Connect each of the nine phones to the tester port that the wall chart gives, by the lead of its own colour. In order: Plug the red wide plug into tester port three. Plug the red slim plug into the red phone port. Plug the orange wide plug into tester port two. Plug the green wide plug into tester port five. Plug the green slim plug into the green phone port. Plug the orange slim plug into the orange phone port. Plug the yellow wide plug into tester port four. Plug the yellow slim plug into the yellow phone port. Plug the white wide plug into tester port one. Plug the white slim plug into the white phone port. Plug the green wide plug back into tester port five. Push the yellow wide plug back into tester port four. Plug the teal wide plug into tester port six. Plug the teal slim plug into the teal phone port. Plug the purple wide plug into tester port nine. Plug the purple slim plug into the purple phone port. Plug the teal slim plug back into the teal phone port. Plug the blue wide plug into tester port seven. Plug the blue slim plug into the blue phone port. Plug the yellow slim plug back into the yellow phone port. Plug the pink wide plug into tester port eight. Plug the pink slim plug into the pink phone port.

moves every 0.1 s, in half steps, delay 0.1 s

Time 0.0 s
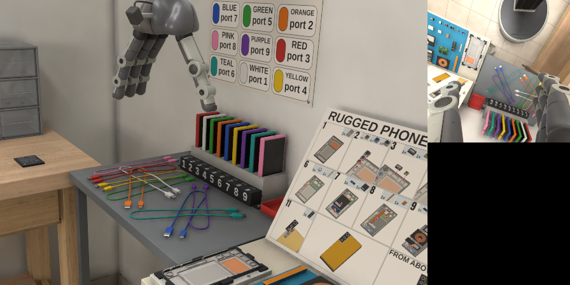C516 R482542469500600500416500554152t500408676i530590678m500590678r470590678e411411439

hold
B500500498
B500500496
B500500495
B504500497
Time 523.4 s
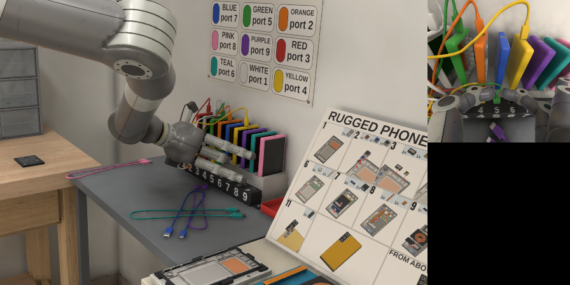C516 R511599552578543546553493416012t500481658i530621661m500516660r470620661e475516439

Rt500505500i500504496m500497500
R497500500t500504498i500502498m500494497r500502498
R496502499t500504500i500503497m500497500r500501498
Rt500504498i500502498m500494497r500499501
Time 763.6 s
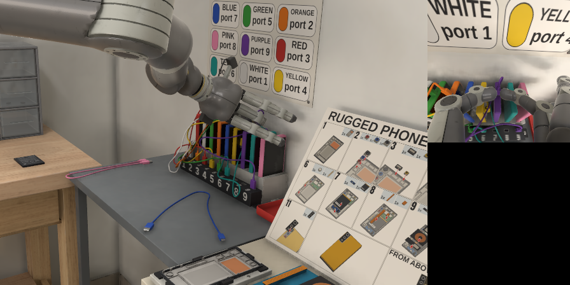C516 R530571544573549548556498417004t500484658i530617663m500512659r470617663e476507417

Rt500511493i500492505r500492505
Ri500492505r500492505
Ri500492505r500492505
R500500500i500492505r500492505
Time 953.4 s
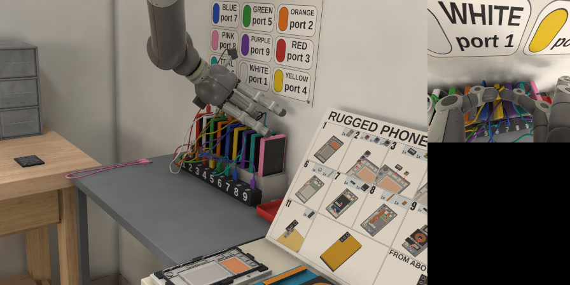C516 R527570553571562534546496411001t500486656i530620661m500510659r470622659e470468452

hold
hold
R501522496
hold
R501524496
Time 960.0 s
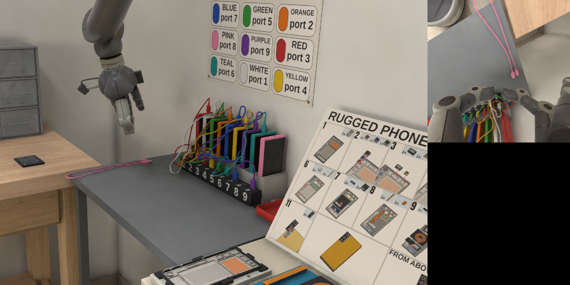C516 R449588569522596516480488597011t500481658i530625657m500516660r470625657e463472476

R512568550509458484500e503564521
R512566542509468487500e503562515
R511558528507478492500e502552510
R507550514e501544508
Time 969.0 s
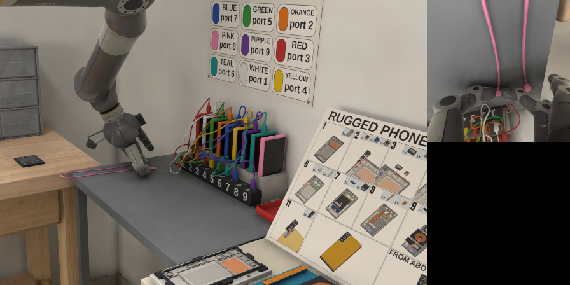C516 R458615571542588522476487596007t500483658i530605671m500514660r470606671e461494485

R500472500t500505496i500492504m500490494
R500474500t500504498m500492496
R500484500r500497501
Ri500498501
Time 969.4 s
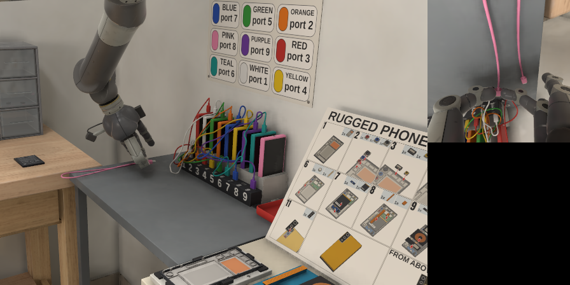C516 R458610571542588523476487596007t500483658i530596676m500514660r470600674e461489485

Rt500504497r500498501
Rm500493496r500497501
hold
Rt500506496m500490494
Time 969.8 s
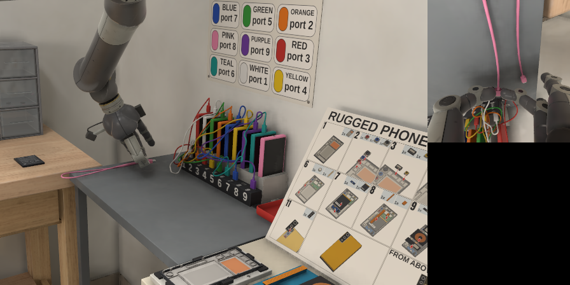C516 R458610571542588523476487596007t500482658i530595677m500513660r470596676e461488485

Rr500499500e488478514
Rt500508496m500488494e477462527
Rt500509495m500487493e472460529
Rt500508496m500488494e471460528
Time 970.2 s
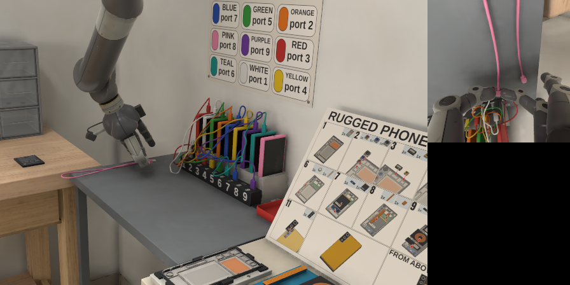C516 R458610571542588523476487596007t500483658i530595677m500513660r470594676e459484488

Re469460526
R499486483e474450515
R497470461e489444491
R497460442500502500500e505442467
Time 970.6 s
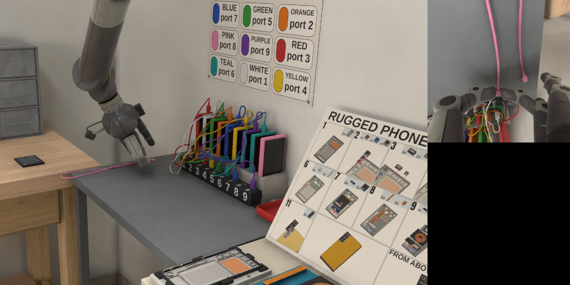C516 R457608569542588523476487596007t500483658i530595677m500513660r470595676e453474493

R498458432500506503500t500509495m500487492e511444457
R500466442501514508500t500511494m500484491
R501478456501524517500t500512493m500482489
R502486464501530520500t500514492m500479487
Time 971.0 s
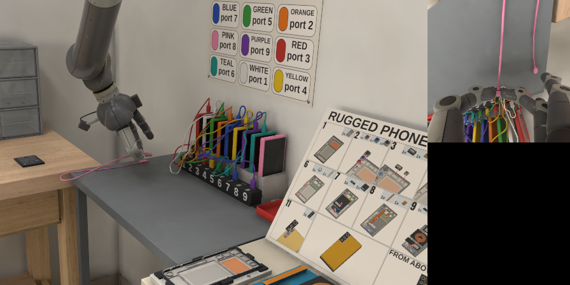C516 R457599556540589521484484597007t500483658i530595677m500513660r470595676e454462484

R503488466503532521500t500515490m500477485
R503488466504532520500t500516490m500476484e514484462
R504488464503532518500e515488461
R506488463501532520500
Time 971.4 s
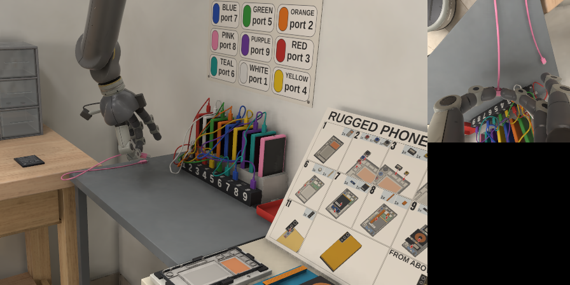C516 R457597548531594515511481598007t500483658i530595677m500513660r470595676e457458477

R504488464503532521500
R504490464504532520500t500515490m500477485
R504490464504530520500i500499500m500476484
R507488464504530520500m500477485r500499501
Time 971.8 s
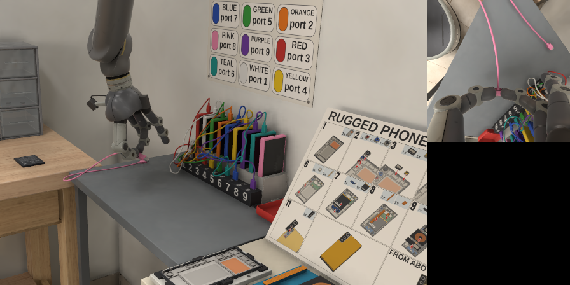C516 R458594539519597512537482591007t500483659i530595677m500513660r470595676e460454468

R507488464503532521500t500516489m500476484
R509490465503532521500e519500448
R512492465504530520500t500515490m500477485e519504445
R512492468508530515500m500476485e513498445
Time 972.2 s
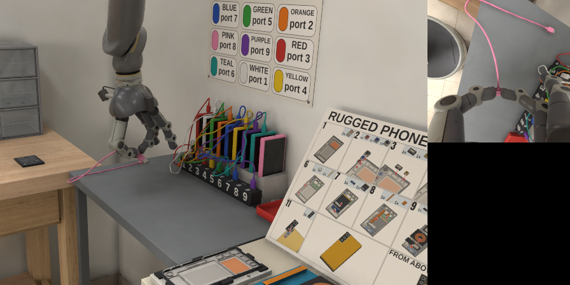C516 R460592532507599512560486578007t500483659i530594677m500513660r470594677e463452457

R513492469514530512500t500514491m500478487e506490447
R513492472516530509500t500513491m500481488e502486449
R513494472516530509500t500511493m500483490e499486449
R516494472518532510500t500510494i500499500m500485492r500499500
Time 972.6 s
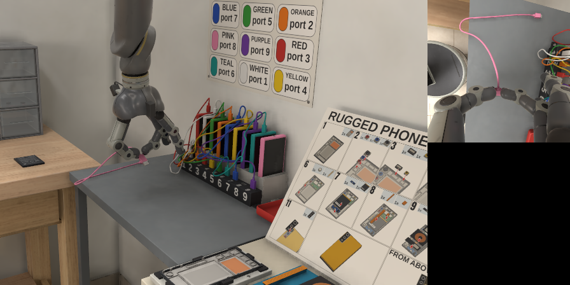C516 R462590525503598521578485561007t500483659i530594677m500513660r470594677e464450445

R518494473519532508500t500508495m500489494
R519494474518530507500
R519494474516530509500i500501500r500501499
R520494477518532510500e497494461
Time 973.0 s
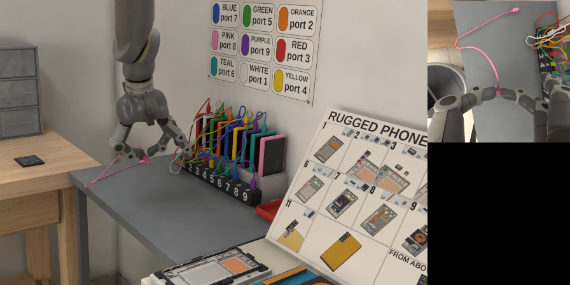C516 R466589519503594533591484538007t500483658i530593677m500513661r470592677e463447436

R520496477519532508500e504508446
R520498477518530507500i500501500m500488493r500501500e514532422
R521496481518530507500e518554402
R523496485518532507500r500501500e519574389
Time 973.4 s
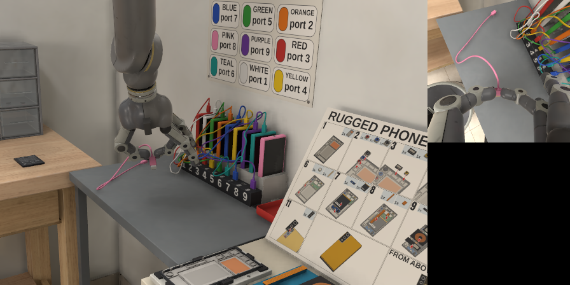C516 R471588515507589544598487512007t500483658i530594677m500513661r470594676e464449423

R523498488519532503500
R522498493518530497500t500509494m500487492
R524498494519530493500
R525500498519532493500t500511493m500484491
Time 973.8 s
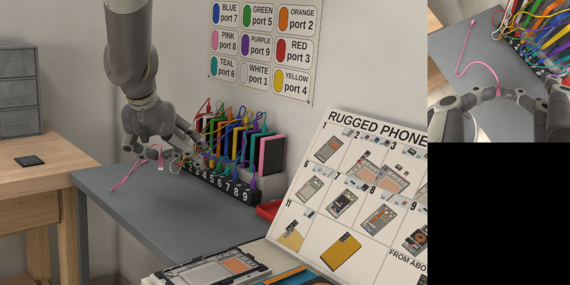C516 R476587513518583553598488487007t500483658i530595677m500513661r470595676e466467400

R526500501519532490500t500512492m500482489e487630426
R526500504519532490500t500514491m500480487e483630440
R525502505518532492500t500515490m500477485e481622457
R526504507518532492500t500516489m500476484e480618475
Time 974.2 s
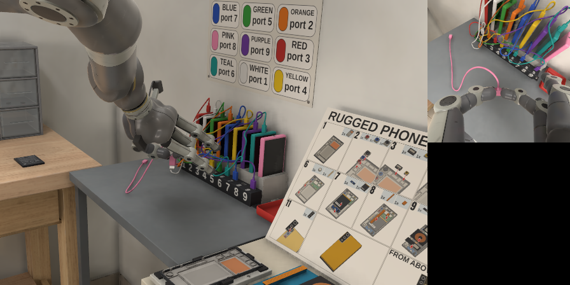C516 R483586513536573558591486461007t500483658i530595677m500513661r470595676e464494383

R526504507519532490500e476616485
R525502508518532489500e474616493
R523504510516532490500e472616505
R522506511518532492500
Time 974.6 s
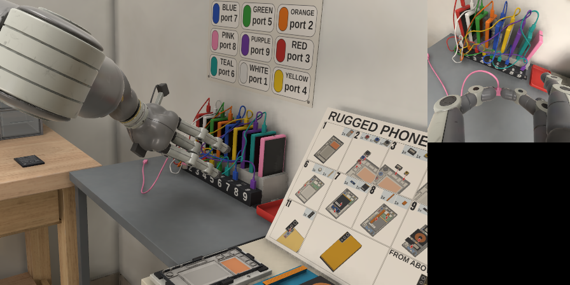C516 R490586514555562556578487438007t500483658i530595677m500513661r470595676e459518379

R524506512516532490500e479592524
R534506519513528490500e505550544
R548506530511524491500e530514560
R557506541508520491500e535508570
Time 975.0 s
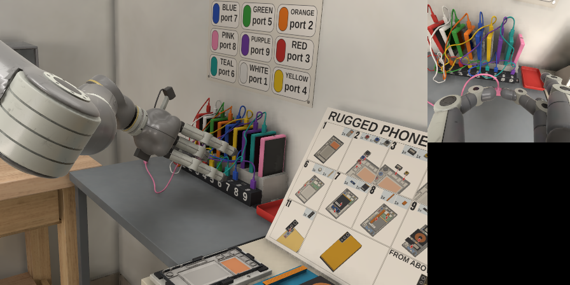C516 R498587517570552549561491421007t500483658i530595677m500513661r470595676e456536385

R560504546506518490500e537500577
R553504543504514493500e532492567
R544504535
R537506527
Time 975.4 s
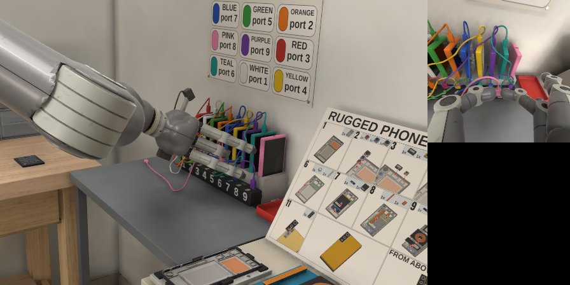C516 R511587527579545542550491414007t500483658i530595677m500513661r470595676e464535400

R534506524500500500500
R531508519t500517490m500474483
R529514512
R526518501
